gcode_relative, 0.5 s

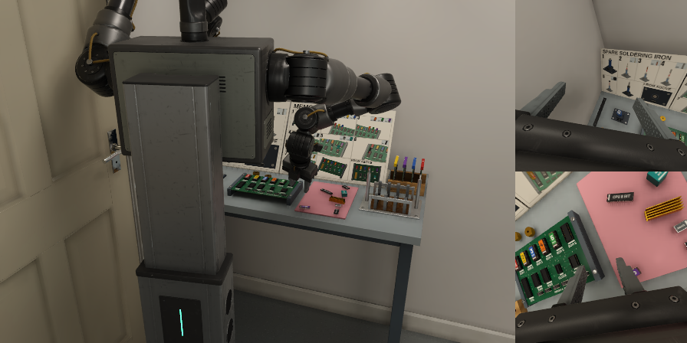R 442 -219 75, 45 5 -89, -36 -90 -23, 48. L 552 139 499, 74 31 -60, 5 -91 -41, 110. Base. Camera -1029 -364 749, 90 18 -39, 19 -98 -1

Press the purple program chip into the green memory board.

T1 G91 G1 X-31.1 Y-20.7 Z-20.2 A-10.8 B1.6 C18.5 S48.2
